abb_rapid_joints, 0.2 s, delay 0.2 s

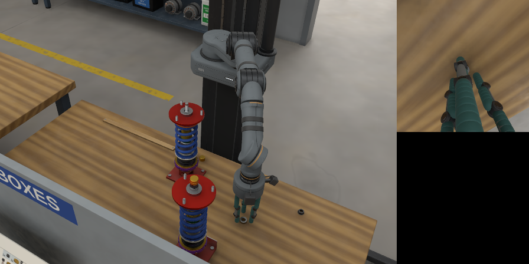R joints -60 30 79 50 -16 60 16, 561 386 32, -1 0 -100, -3 -100 0, 40. Torso joints 767. Base. Camera 1411 663 1159, -67 -37 -65, -50 87 2
MoveAbsJ [-59.9,29.5,78.5,50.5,-15.5,59.9,15.9], vmax, fine, tool0;
g_MoveTo 40.5;
Set_torso [766.6];
Set_base [0.0,0.0,0.0];

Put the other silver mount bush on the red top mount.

MoveAbsJ [-59.4,29.0,80.5,49.4,-15.1,58.5,16.3], vmax, fine, tool0;
g_MoveTo 19.2;
